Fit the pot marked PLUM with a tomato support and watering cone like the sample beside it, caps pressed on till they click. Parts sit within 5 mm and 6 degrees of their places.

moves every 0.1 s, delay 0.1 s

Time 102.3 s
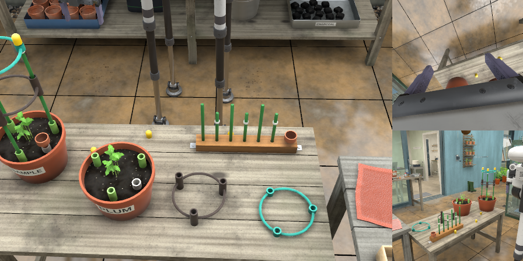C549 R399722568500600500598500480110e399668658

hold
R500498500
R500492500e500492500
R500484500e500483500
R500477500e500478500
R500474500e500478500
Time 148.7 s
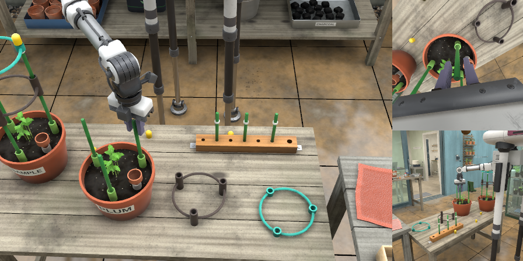C549 R451733451499600500590501456032e407663528

hold
hold
hold
R500489500
R501478500500500500514
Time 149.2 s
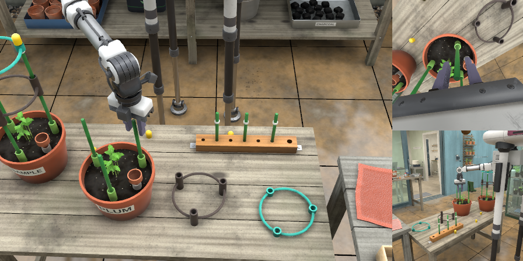C549 R451733451499600500590501456032e407663528

R504468503500499500500
R510465508500498500500e501480504
R523474518500494500500e500482505
R536491525500490500500e501492501
R541513520500488500500e504503493
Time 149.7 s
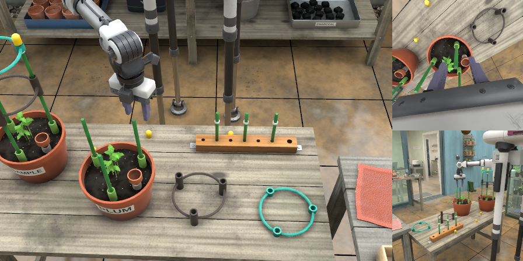C549 R458718456499600499592501462046e407655530

R541530509501486500500
R539539501501486499500
R537542497500486499500
R535542495500486500500e518522475
R535542493500486500500e523521473
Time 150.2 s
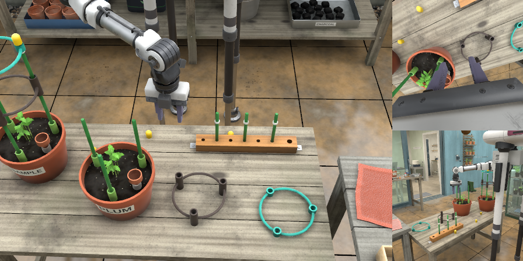C549 R479735459500600500599500486046e415665518

R535542490500486500500
R534542487500486500500
R533541484499487500500e529523476
R533542483499487500500e532522477
R533541482499486500500e534524479
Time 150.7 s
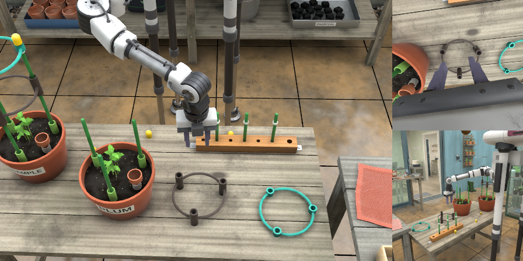C549 R497758453499600500599501512046e430678505

R532541482500486500500e536525481
R528541484500488499500e535524484
R523539486499490499500
R514531492499494500500
R506522497
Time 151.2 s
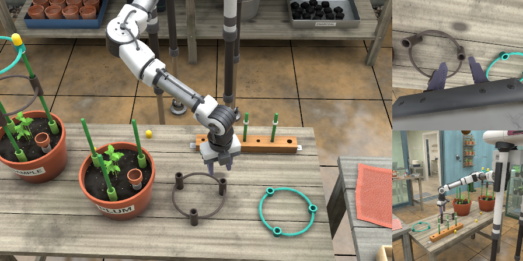C549 R512779445500600500594500534046e447691497

R500511498
R500504500
R500500500
hold
R500501500
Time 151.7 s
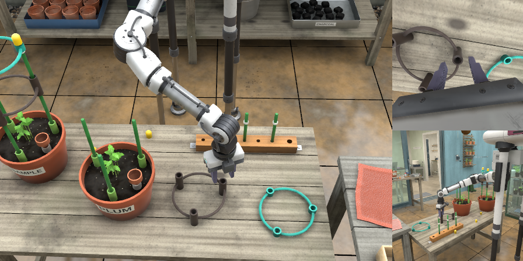C549 R513784444500600500594500534046e448693497

R500507500
R500515500
R500522500
R500525500e508512500
R500522499e507509500
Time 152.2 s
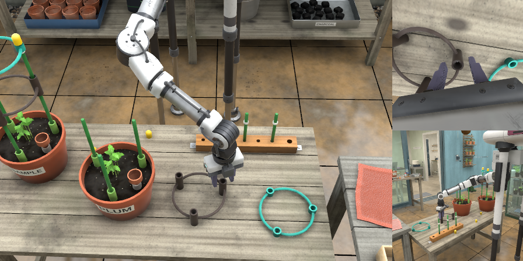C549 R513792444500600500594500534046e450697498

R500516500
R500509500
hold
hold
R500499500500500500468
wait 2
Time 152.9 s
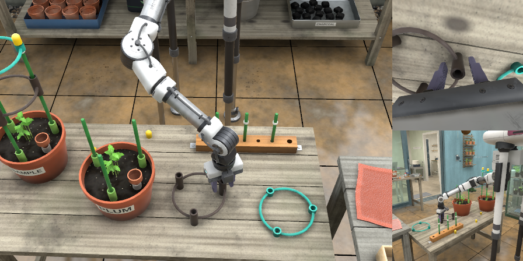C549 R513796444500600500594500534046e451700498

hold
hold
hold
hold
hold
R500491500
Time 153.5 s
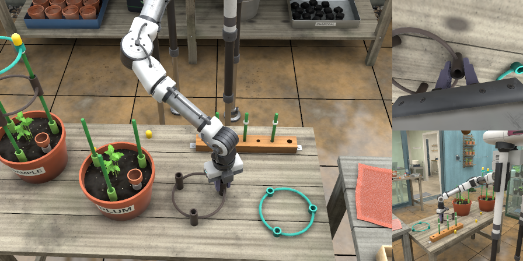C549 R513796444500600500594500534024e451700498

R500480500
R499471498
R497466497e491480498
R493460493500499500500e491475497
R489455490e489474499
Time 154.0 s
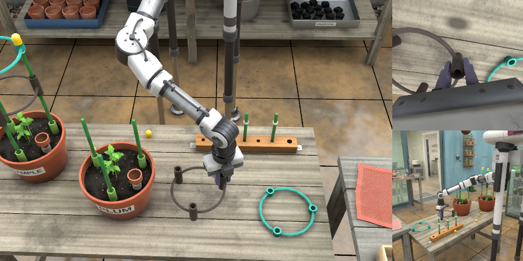C549 R512783443500600499594500534024e447691497

R487453488500499500500e489475500
R486452487500498500500e489475501
R485451486e491474501
R484451486e493475501
R481451488500499500500
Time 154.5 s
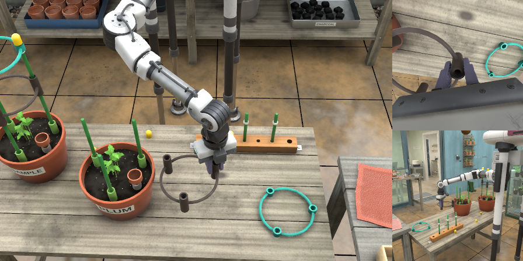C549 R505758436500600499593500536024e441677498

R479452491500498500500
R475454493500498500500e487476507
R473455495500498501500e487475508
R470456498500498501500e485475511
R468458500500498500500e484478512
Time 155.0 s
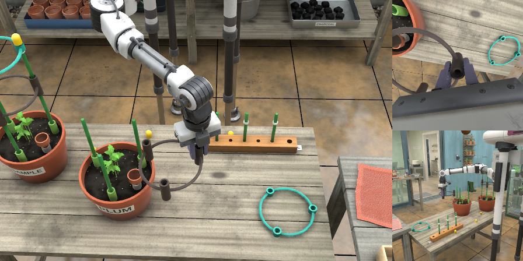C549 R492733432500600499592501539024e434664502

R466460502500498500500e483480514
R464461504500498500500e482479516
R462466511500498501500
R460471517500498501500
R459478523501498500500
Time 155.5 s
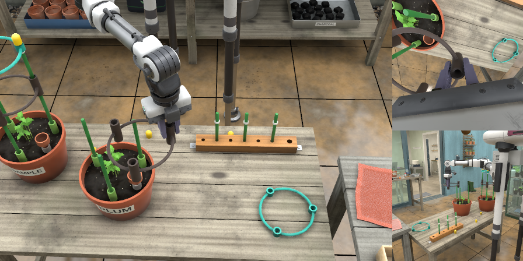C549 R473713435499600499590501543024e422655513

R459484527501498500500e471491532
R461489529500498500500e472491534
R466493527e476494532
R477503519
R489510509
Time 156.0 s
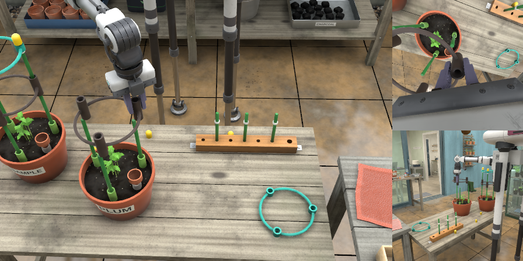C549 R452706449500600499589501545024e409652529

R496509503
R499503501500499501500
hold
hold
R500506500
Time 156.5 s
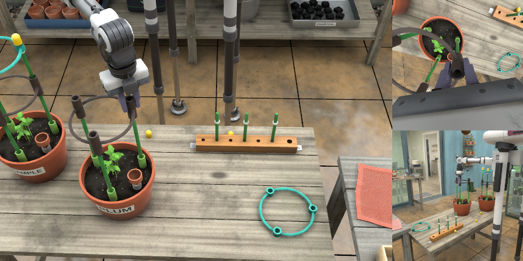C549 R451709451499600499589501546024e408654530

R499511500
R499514500
R500515500
R501516500
R500515500
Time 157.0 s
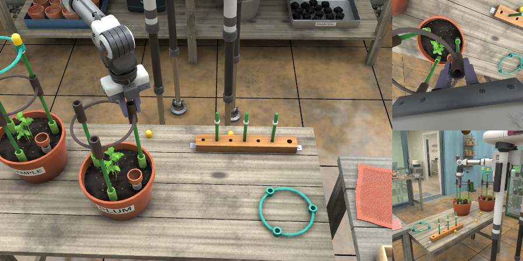C549 R451715451499600500589501546024e407658530

R500513500e500503499
R500511500
R500506500
hold
hold
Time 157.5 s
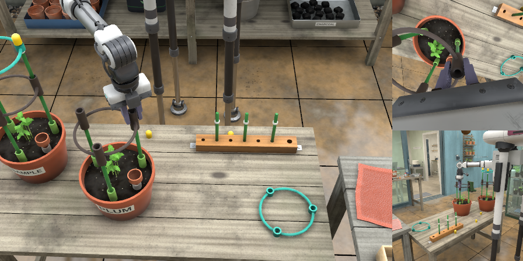C549 R451721451499600499589501546024e407659529

R500500500500500500522
hold
hold
hold
hold
hold
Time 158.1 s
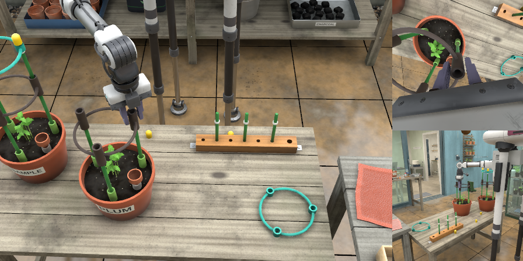C549 R451721451499600500589501546045e407659529

hold
hold
R500490500
R501480501500500500486
R509474506
R519476513e502485502
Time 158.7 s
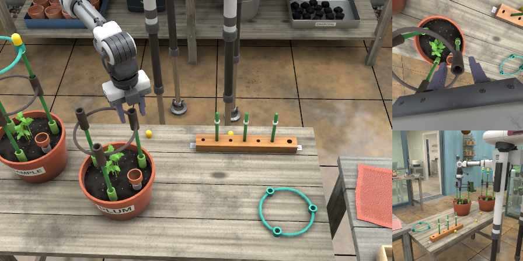C549 R451716451499600499589501546046e407656530

R530490521e501489502
R540507528e501497500
R542517530e501502498
R541519529
R541521528
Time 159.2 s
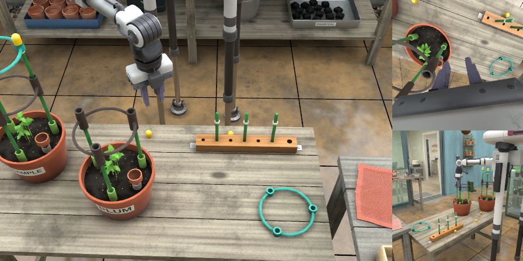C549 R469716464499600499589501546032e408654529

R540525528
R539528527e508509486
R537531526e510510484
R535533525e512513482
R534535524e513517481
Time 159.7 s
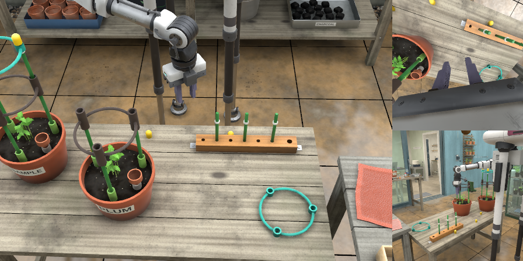C549 R490730479499600499589501546032e413660521

R534535524e516518479
R533535523e519520478
R530536521e520520479
R524536517
R515529510
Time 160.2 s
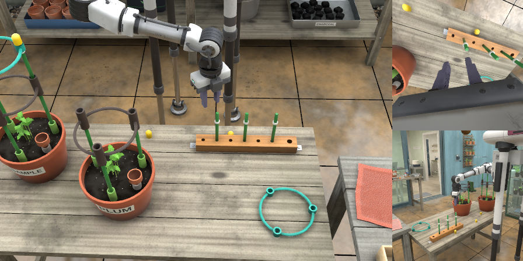C549 R507749491500600500589500546032e423671510

R506521504
R501511501
hold
hold
hold
R500507500
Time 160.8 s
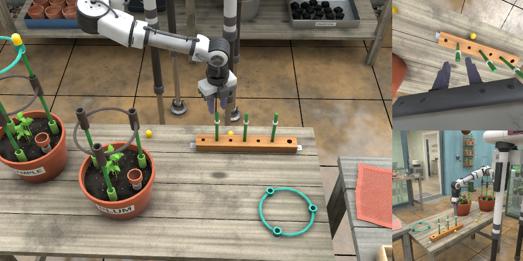C549 R510757493500600500589500546032e424675509

R500515500
R500522500
R500524500e504512498
R500521500e504510498
R500515500e502507499
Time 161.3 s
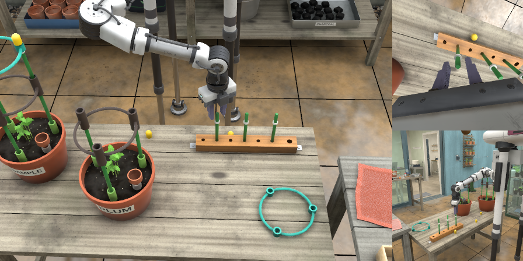C549 R510766493500600500589500546032e425680508

R500508500
hold
hold
R500500500500500500468
hold
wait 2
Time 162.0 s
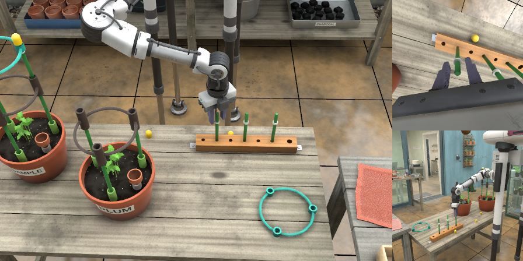C549 R510769493500600500589500546027e426681508

hold
hold
hold
hold
R500490500
R500480500
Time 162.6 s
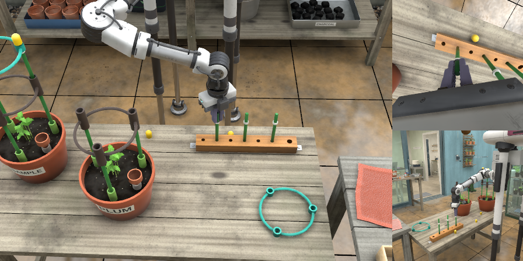C549 R510769493500600500589500546010e425681508

R499473500
R499471500
R498470499e496480502
R495470498
R486469497
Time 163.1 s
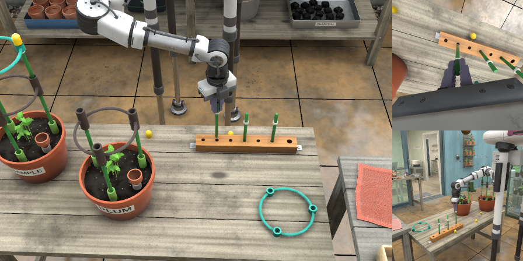C549 R509754493500600499589500547010e423672510

R476467494
R468464491e476476526
R462462490e475474531
R460462489
R460462489
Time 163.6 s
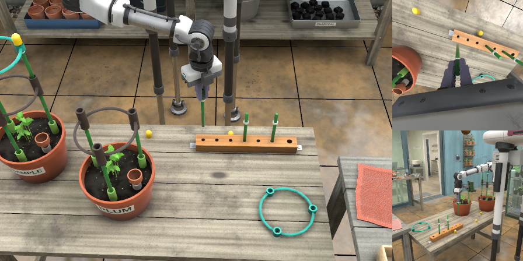C549 R494735489500600499589500546010e410660524

R459462489
R460462489e484483531
R461461489e487483529
R461461489e490483527
R461461489e492487524
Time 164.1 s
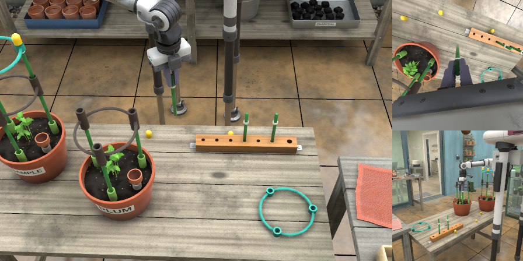C549 R472715482500600499589500546010e402651541

R461460489e495486521
R462460489e497487517
R462460488e498488514
R461462486e500488510
R460464484e502489505
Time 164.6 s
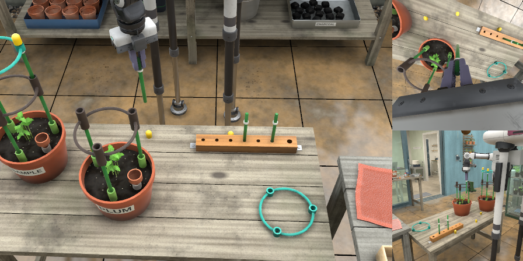C549 R452693476500600500589501546010e400645550

R460467480e504491499
R459471475e506492493
R458475471e508492487
R458479469e509494483
R460481469e511495479
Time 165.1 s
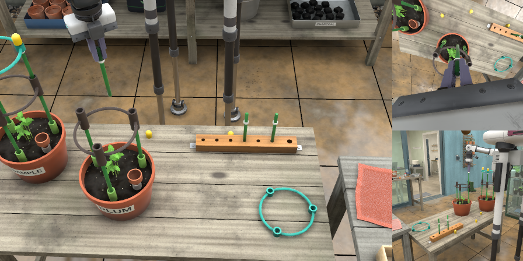C549 R429677463500600500589500546010e404641545

R464485471e512496478
R474497479
R486508488
R495509495
R499503498
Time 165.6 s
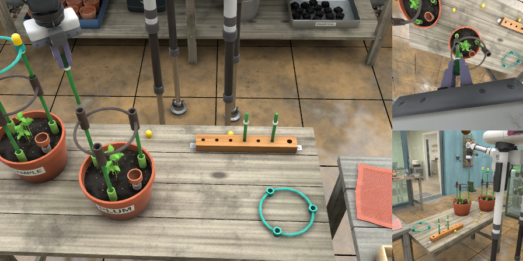C549 R415674452499600500589501546010e407641538

hold
hold
R500506500
R500512501
R500515500
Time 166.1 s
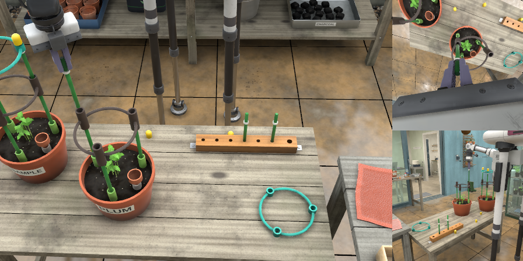C549 R415677452499600500589501546010e406642539

R500515500
R501516500
R500515500e497505503
R500514500e498503502
R500511500
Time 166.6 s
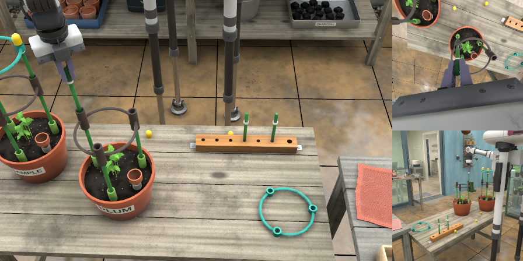C549 R415685452499600500589501546010e404646540

R500507500
hold
hold
R500500500500500500522
hold
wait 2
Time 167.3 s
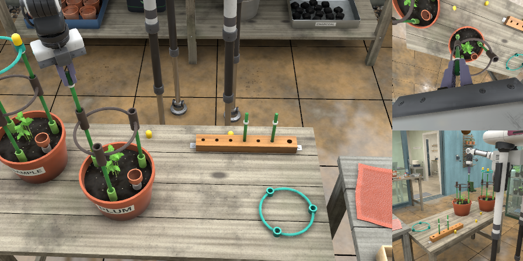C549 R415687452499600500589501546010e404647540

hold
hold
hold
hold
R500490500
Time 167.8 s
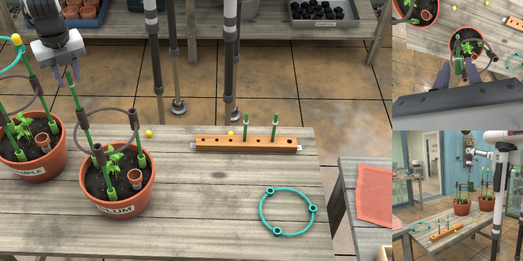C549 R415687452499600500589501546032e404647540

R502479501
R512472504
R523473508e505484502
R537486512e502488505
R547502515e499496506
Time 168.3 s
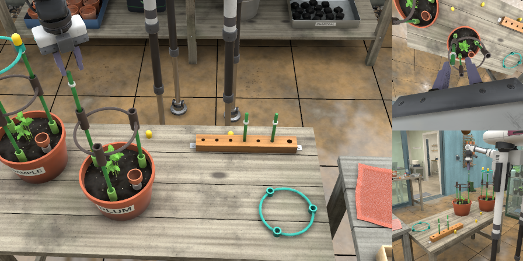C549 R422675454499600500589501546032e406641540

R549516516e497503504
R547524515e497506501
R546530515e498507498
R545532514
R544533514
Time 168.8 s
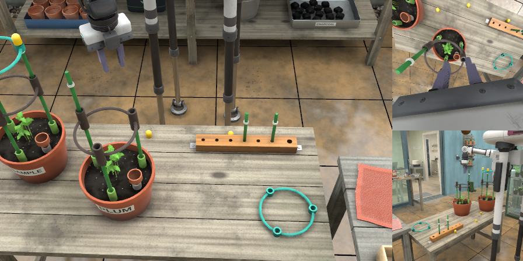C549 R448686463499600499589502546032e405643540

R543533514
R543532514e504508488
R544532514e506507485
R544532514e508508482
R543533514e510509479
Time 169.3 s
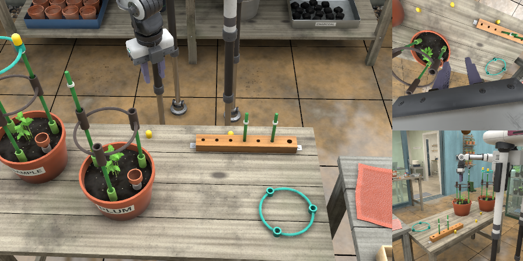C549 R471704471499600499589501546032e407648533

R543532514e512510477
R543532514e515511475
R543532514e519510473
R543532514
R544532514
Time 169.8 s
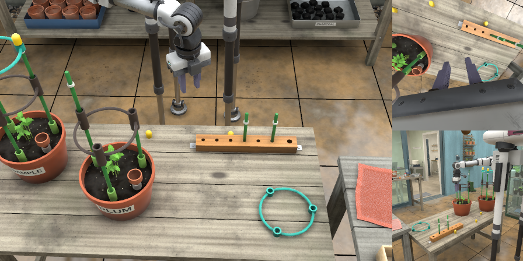C549 R494721479499600500589501546032e416654519

R544532514
R543532514
R543532514e534515471
R543532514e537517472
R543532513e538519474
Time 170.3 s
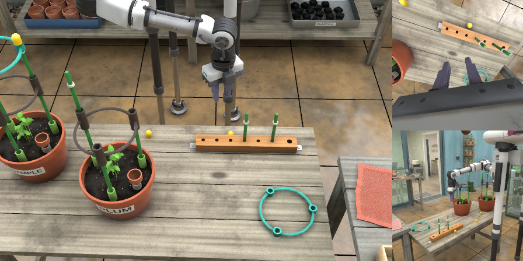C549 R517739486500600500589501546032e433663503

R538534512e534521479
R532533510e532520483
R520528506
R509521503
R501513501
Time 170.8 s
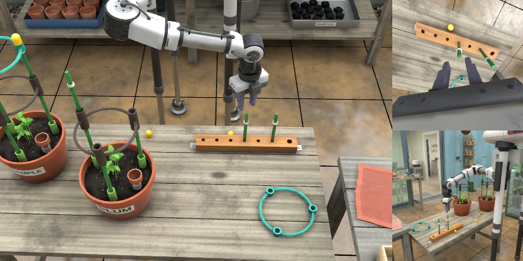C549 R533755491500600500589500546032e447672495

hold
hold
hold
R501507500
R501515500
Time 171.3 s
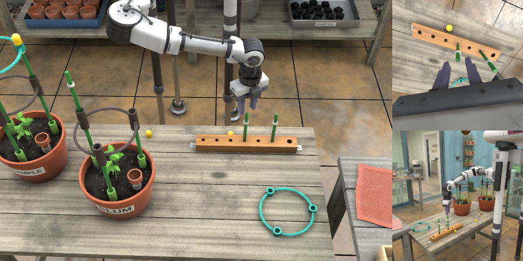C549 R533757492500600500589500546032e447674495

R500521500
R500523500
R500521500
R500516500e501507500
R500508500e501503500
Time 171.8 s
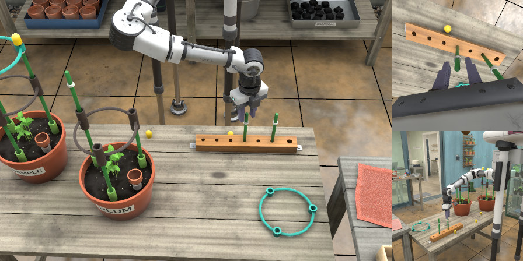C549 R534768492500600500589500546032e448680495

Re500501500
hold
R500500500500500500468
hold
hold
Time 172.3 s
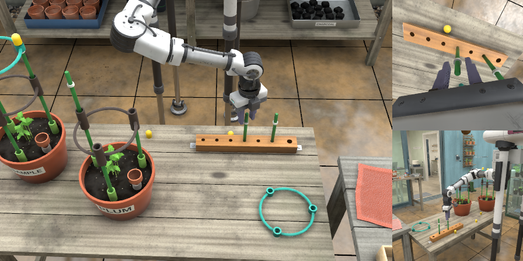C549 R534769492500600500589500546032e449680495

hold
hold
hold
hold
hold
R500490500
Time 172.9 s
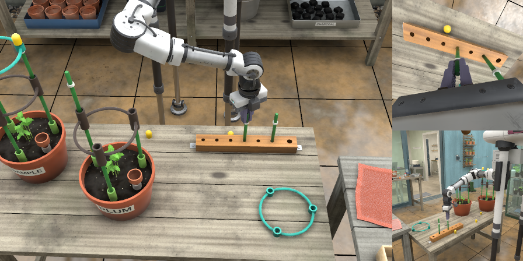C549 R534769492500600500589500546010e449680495

R500481500
R500475500e496484500
R499472500e498482500
R498471498e495481501
R496471496
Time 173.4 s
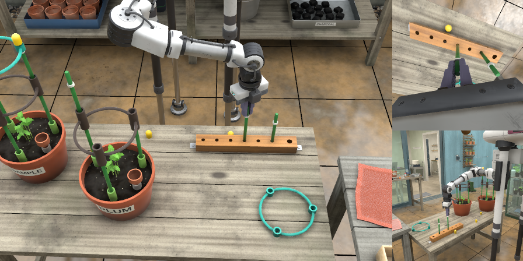C549 R533758492500600500589500546010e447673495

R490471491
R483470485
R475469478e478482512
R469469473e475480515
R466469471e474480517
